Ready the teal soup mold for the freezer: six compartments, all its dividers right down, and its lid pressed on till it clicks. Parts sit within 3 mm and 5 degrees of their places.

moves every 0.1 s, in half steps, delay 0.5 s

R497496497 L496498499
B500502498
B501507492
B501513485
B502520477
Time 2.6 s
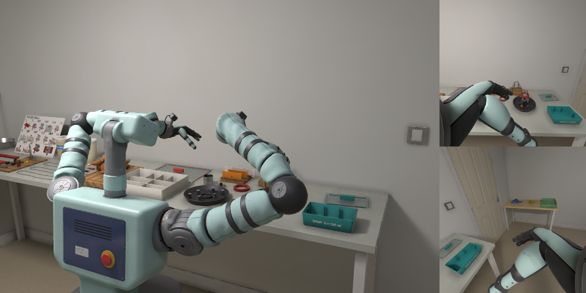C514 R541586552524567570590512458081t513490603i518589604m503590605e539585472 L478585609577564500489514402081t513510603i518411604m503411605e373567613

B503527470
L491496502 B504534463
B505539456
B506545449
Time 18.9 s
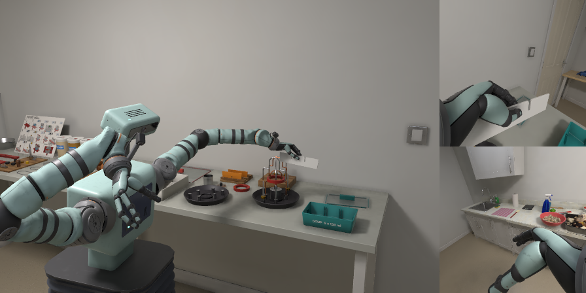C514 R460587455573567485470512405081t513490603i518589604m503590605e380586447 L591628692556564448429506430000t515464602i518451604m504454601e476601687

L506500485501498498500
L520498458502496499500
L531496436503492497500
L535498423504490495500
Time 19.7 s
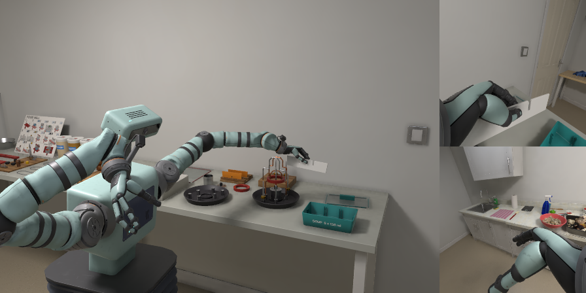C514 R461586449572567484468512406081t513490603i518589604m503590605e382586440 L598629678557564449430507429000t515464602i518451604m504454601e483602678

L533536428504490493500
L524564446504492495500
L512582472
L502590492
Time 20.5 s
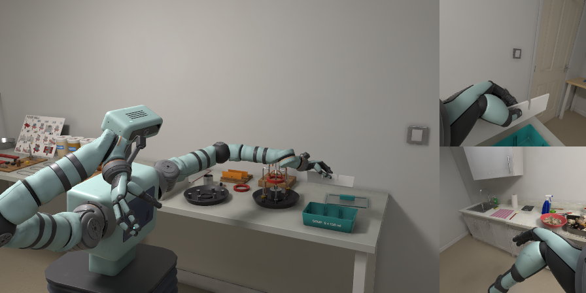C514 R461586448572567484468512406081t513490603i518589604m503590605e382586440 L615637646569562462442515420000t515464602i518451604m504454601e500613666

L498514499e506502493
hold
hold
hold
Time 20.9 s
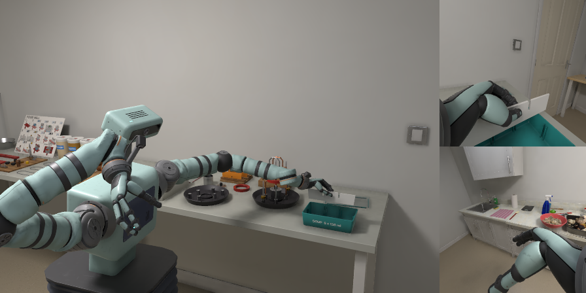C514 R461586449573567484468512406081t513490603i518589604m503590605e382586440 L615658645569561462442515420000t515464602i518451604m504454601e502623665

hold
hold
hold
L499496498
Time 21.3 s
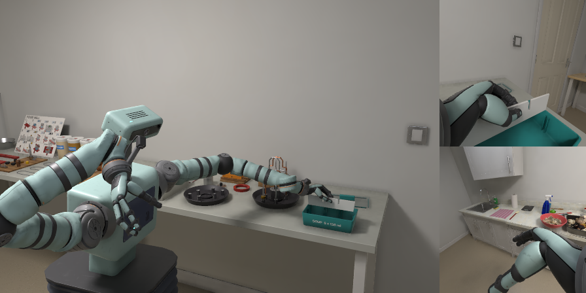C514 R461586449573567484468512406081t513490603i518589604m503590605e382586440 L615661646569561462442515420000t515464602i518451604m504454601e502623664

hold
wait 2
L497496503 B501499500
L496496507 B501498499
L497496512 B501496498
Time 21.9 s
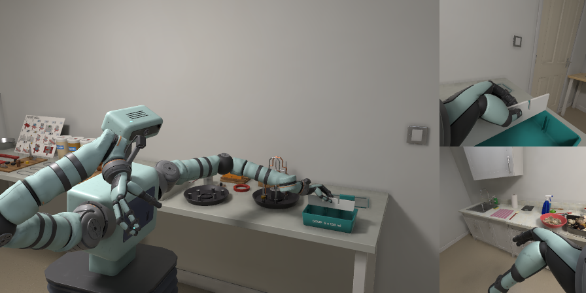C514 R461586449573567484468512406081t513490603i518589604m503590605e382586440 L616661645569562462442515420000t515464602i518451604m504454601e502623664

L497496518500498500500 B501494497
L495494526 B501492496
L494494529500498500500 B501491495
L492494535 B502489494
L494496542501498498500 B503488494
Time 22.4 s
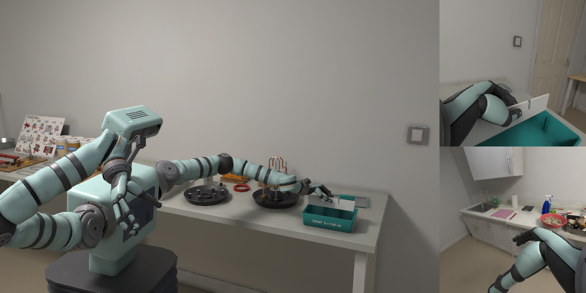C514 R461586448572567484468512406081t513490603i518589604m503590605e381586439 L616662645569562462442515420000t515464602i518451604m504454601e502623663

L496496544500496500500 B503487493
L495496546500496500500 B502486493
L492494550 B502485492
L491494554500496500500 B503484492
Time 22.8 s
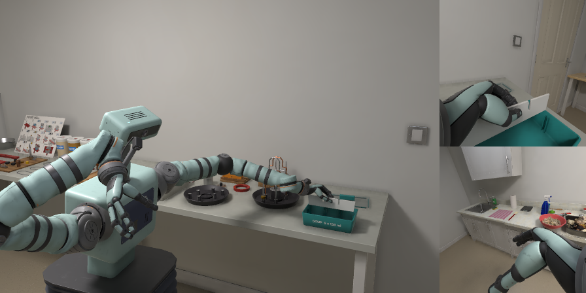C514 R459586444572567483467512406081t513490603i518589604m503590605e380586437 L616662645569562462442515420000t515464602i518451604m504454601e501623661

L491494554 B503484492
L494496550502496501500 B503485492
L494498550 B503485492
L494498550500496500500 B502485492
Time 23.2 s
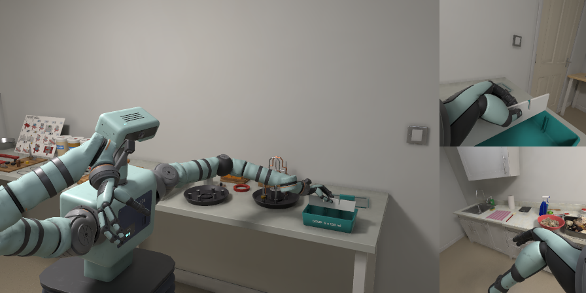C514 R455586437572567481465512407081t513490603i518589604m503590605e375586430 L616662645569561462442515420000t515464602i518451604m504454601e500622654

L494496548 B502486493
L494494544501496498500 B502487494
L495494540 B502489494
L494498534500498500500 B502490494
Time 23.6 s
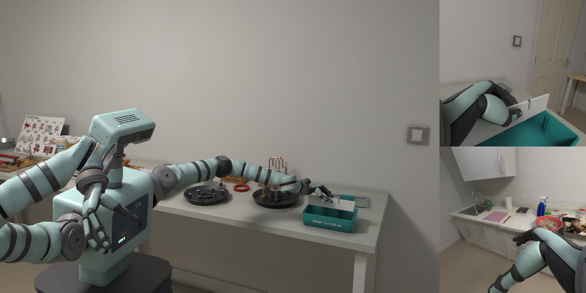C514 R450586428571567480463512408081t513490603i518589604m503590605e370586424 L616661645569562462442515420000t515464602i518451604m504454601e500621646

L496498530e506490493 B502491495
L497496524500498500500 B501493497
L497494518 B501495498
L495496511 B501497498
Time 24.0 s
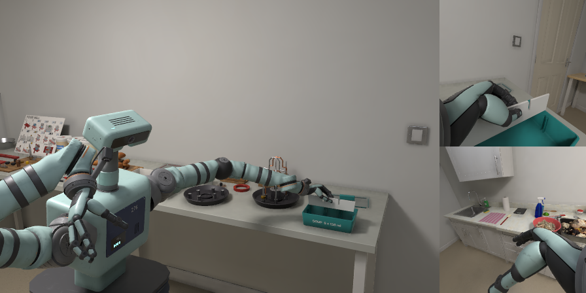C514 R446586422571567478461512409081t513490603i518589604m503590605e367586420 L615661645569561462442515420000t515464602i518451604m504454601e500621640

hold
hold
hold
hold
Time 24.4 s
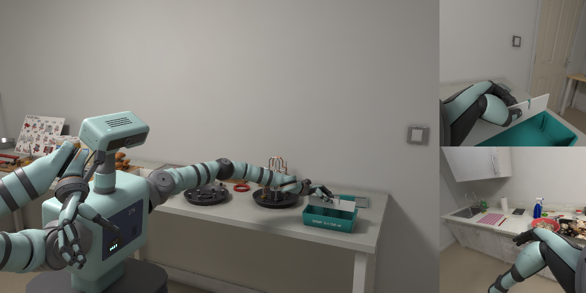C514 R444586418571567477460512409081t513490603i518589604m503590605e364586417 L616661644569561462442515420000t515464602i518451604m504454601e501620634

hold
hold
L497498497
L495502496
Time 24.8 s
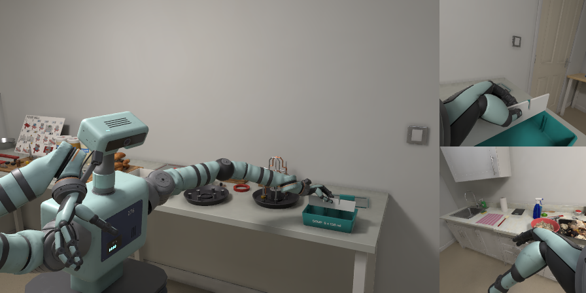C514 R443586417571567477459512409081t513490603i518589604m503590605e364586416 L616661644569561462442515420000t515464602i518451604m504454601e501620633

L495504496501500498500
L495504494
L495504494502500499500
L495506496
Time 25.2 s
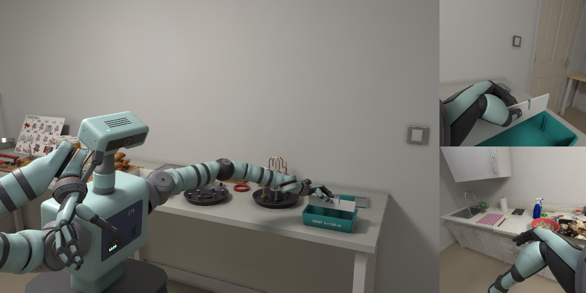C514 R443586417571567477459512409081t513490603i518589604m503590605e364586416 L616662644569561462442515420000t515464602i518451604m504454601e501620633

L497506497
L496506499
L496506499
L496506499
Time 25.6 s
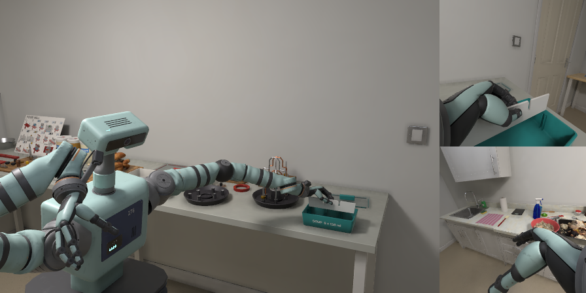C514 R443586417571567477459512409081t513490603i518589604m503590605e364586416 L615663644569561462442516420000t515464602i518451604m504454601e501622634

L496506499
L498508499
L498508499
L496506499
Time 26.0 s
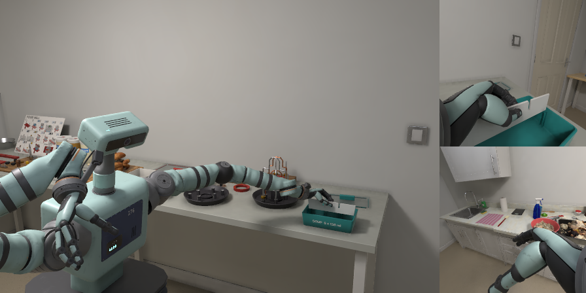C514 R443586417571567477459512409081t513490603i518589604m503590605e364586416 L615665643569561462442517420000t515464602i518451604m504454601e501623634

L496506499
L496508499
L496506499
L498506499
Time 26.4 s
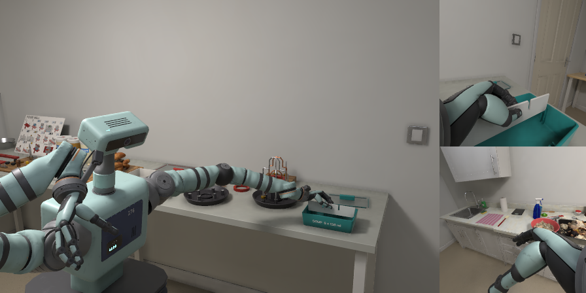C514 R443586417571567477459512409081t513490603i518589604m503590605e364586416 L615668643569561462442517420000t515464602i518451604m504454601e501625633

L498508499
L496508499
L496506501
L496506499
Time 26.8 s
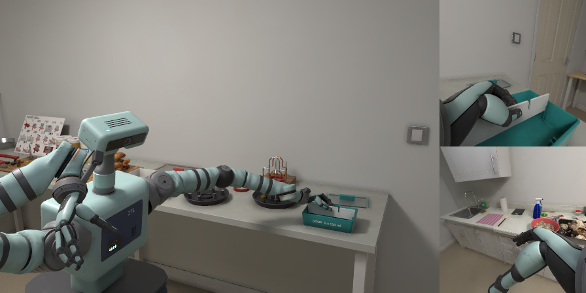C514 R443586417571567477459512409081t513490603i518589604m503590605e364586416 L615670643569561462442517420000t515464602i518451604m504454601e501627633

L496506499
L496506499
L498506499
L498508499
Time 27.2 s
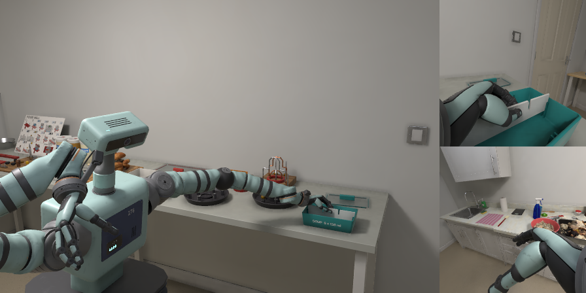C514 R443586417571567477459512409081t513490603i518589604m503590605e364586416 L615673643569561462442517420000t515464602i518451604m504454601e501630632

L496508499
L497508497
L498506499
L498496499
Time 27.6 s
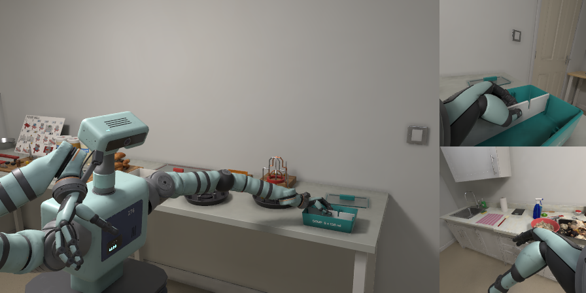C514 R443586417571567477459512409081t513490603i518589604m503590605e364586416 L615675643569561462442517420000t515464602i518451604m504454601e501631631

hold
hold
hold
hold
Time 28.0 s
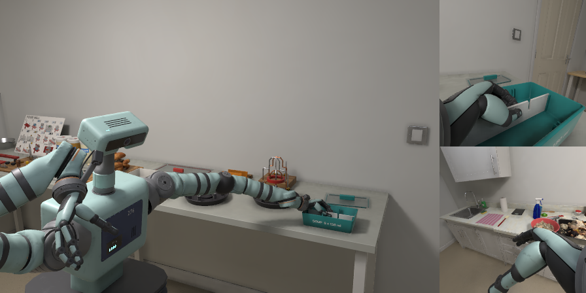C514 R443586417571567477459512409081t513490603i518589604m503590605e364586416 L615678643569562462442517420000t515464602i518451604m504454601e502633631

hold
hold
L498498499
L498502499
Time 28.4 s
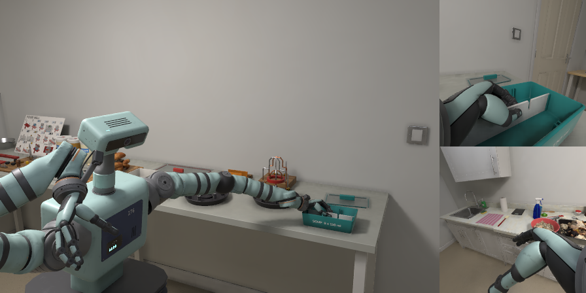C514 R443586417571567477459512409081t513490603i518589604m503590605e364586416 L615678643569562462442517420000t515464602i518451604m504454601e502633631

L500504500
L502506499
L502506499499500496500
L500498500501500498500
L504498501
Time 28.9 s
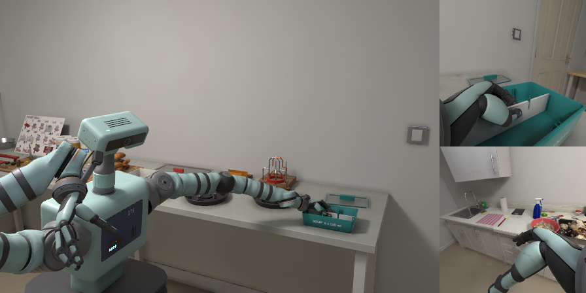C514 R443586417571567477459512409081t513490603i518589604m503590605e364586416 L615678643569562462442517420000t515464602i518451604m504454601e502633631

hold
L500498500499500496500
hold
hold
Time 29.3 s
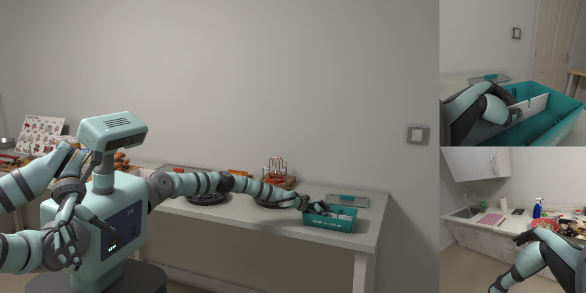C514 R443586417571567477459512409081t513490603i518589604m503590605e364586416 L614678643569562462442516420000t515463602i518451604m504454601e502633631

L504498501499500496500t500490495i500507497m500505497
Lt500496498i500502499m500502499
Lt500501500i500499500m500499500
Li500498500m500498500
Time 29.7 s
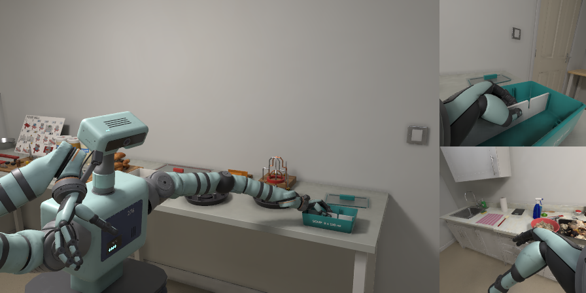C514 R443586417571567477459512409081t513490603i518589604m503590605e364586416 L615678643569562463442517420000t515463602i518451604m504454601e502633631

Lt500501500i500498500m500498500
L502494501t500502500i500498500m500498500
L502480501t500507500i500495500m500495501
L502460501t499510501i500495501m500493502
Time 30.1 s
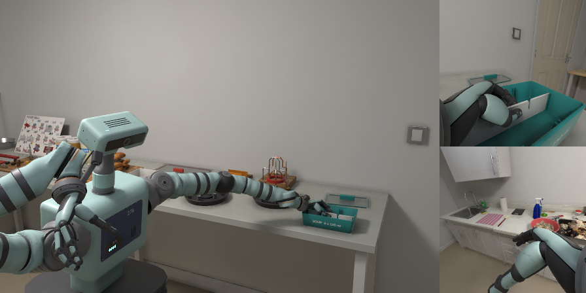C514 R443586417571567477459512409081t513490603i518589604m503590605e364586416 L615678643569562463442517420000t515464602i518451604m504454601e502633631

L500436500t498509502m499494503
L498422499t498507502
L494422500m499498502
L494430500
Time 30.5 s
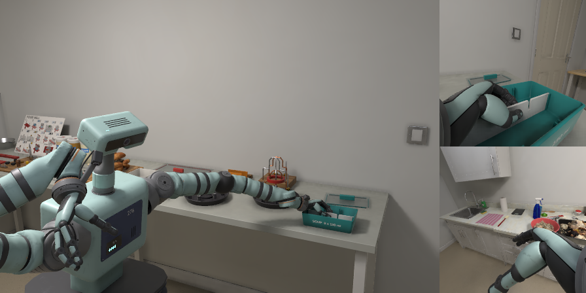C514 R443586417571567477459512409081t513490603i518589604m503590605e364586416 L615677643569562462442517421005t515467602i518448604m504451601e501632631

L496446499
L499464498
L498480499
hold
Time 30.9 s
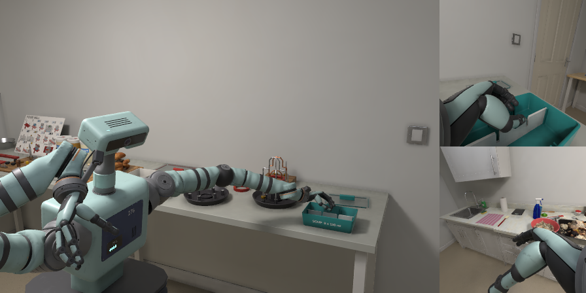C514 R443586417571567477459512409081t513490603i518589604m503590605e364586416 L615664643570561462442517420021t513477604i518443605m504444604e500622634

hold
hold
hold
hold
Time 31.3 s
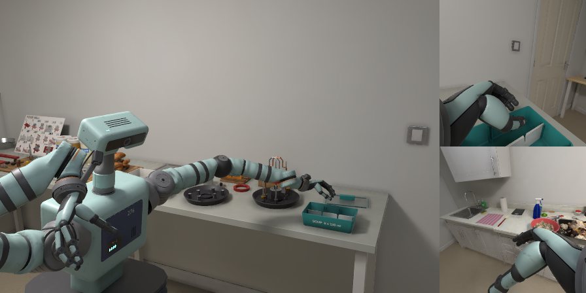C514 R443586417571567477459512409081t513490603i518589604m503590605e364586416 L615655643570561462442517420022t513478605i518443605m503443605e499617635

L496496501
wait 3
R494492500 L496488499
R494478500e489474509 L496472499e498488499
R492462500e477446521 L496456501e496478499
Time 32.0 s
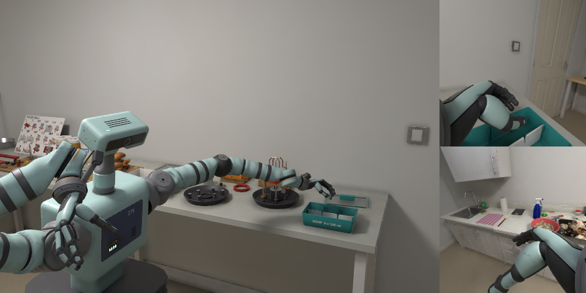C514 R443586417571567477459512409081t513490603i518589604m503590605e364586416 L615654644570561462442517420022t513478605i518443605m503443605e499616635

R491448502499500498500e468428530 L493446502499500498500e497470497
R491446502e468422539 L494448500e500470494
R496454499e471426537 L498454499e503472490
R501462498e475430535 L501462498e503474488
R501466496e477428537 L501464498e503472488
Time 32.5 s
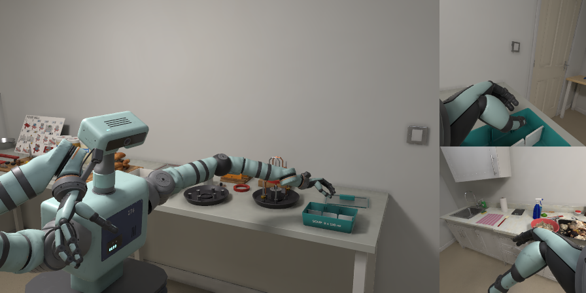C514 R443583417571567477459512409081t513490603i518589604m503590605e361580419 L615650643570561462442517420022t513478605i518443605m503443605e498613636

R501470496502500501500e478426540 L499470498501500502500e504474487
R499482498e482436541 L498482499e504484487
Re489464530 L498494499
hold
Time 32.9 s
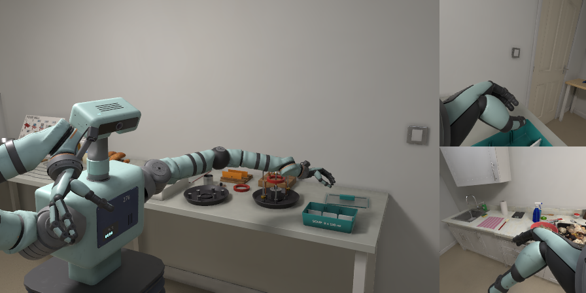C514 R442573418571566476459511409081t513490603i518589604m503590605e356567425 L615641644570560462442517420022t513478605i518443605m503443605e498608635

hold
R499496498
hold
B499502500
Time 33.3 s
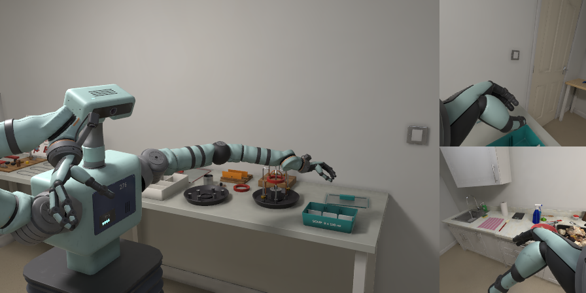C514 R443567417571567477459512410081t513490603i518589604m503590605e351550435 L615635644569561462442517421022t513478605i518443605m503443605e499602632

B494507501
B487514502
B480521504
B475529505
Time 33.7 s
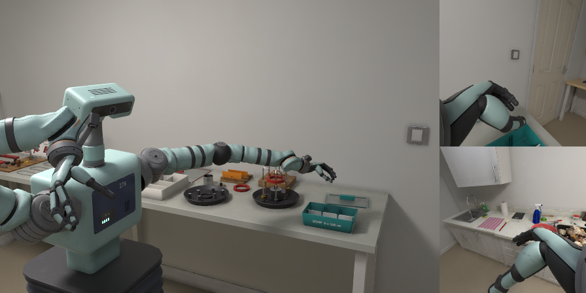C514 R443568417571567477459512410081t513490603i518589604m503590605e351550435 L615636643569561462442517421022t513478605i518443605m503443605e499603632

B469535506
B464540507
B461544507
B458547508
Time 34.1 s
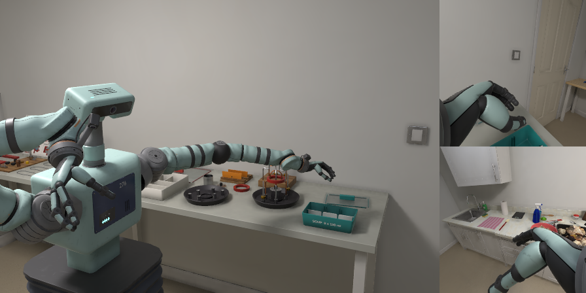C514 R443568421571567478460513409081t513490603i518589604m503590605e349551442 L614635648570561463442517420022t513478605i518443605m503443605e496602640

B456549508
B455550508
B455550508
B456549509
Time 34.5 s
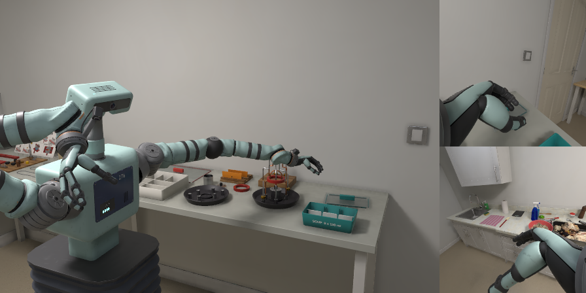C514 R439568441571567479461512409081t513490603i518589604m503590605e346551457 L606635671570561464444517419022t513478605i518443605m503443605e490602657

B459546508
B462542507
B466538506
B471532506
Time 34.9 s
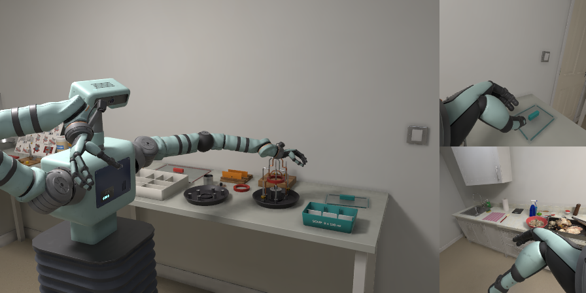C514 R433567473572567480464512408081t513490603i518589604m503590605e338551490 L594635708571561466446517418022t513478605i518443605m503443605e476602695

B477526505
B483519503
B489512502
hold
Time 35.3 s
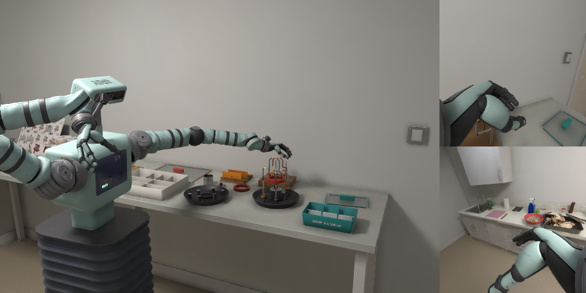C514 R427567500572567482466512407081t513490603i518589604m503590605e333551513 L582636738572561467448517416022t513478605i518443605m503443605e466602720

hold
hold
hold
hold
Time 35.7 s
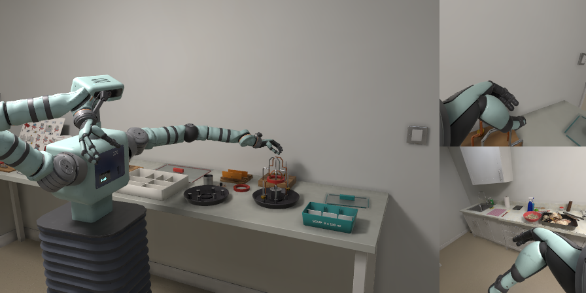C514 R423567513573567483467512406081t513490603i518589604m503590605e330551522 L576635753573561468449517416022t513478605i518443605m503443605e461602731

hold
hold
hold
hold
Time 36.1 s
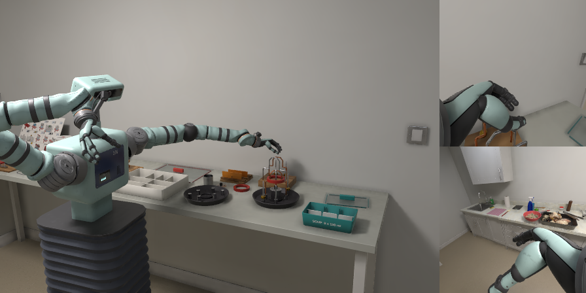C514 R424568513573567483467512406081t513490603i518589604m503590605e330551524 L576635754572561468449517416022t513478605i518443605m503443605e460602733

hold
L481500509499500502500
L462504522501502504500
L444508536501502504500
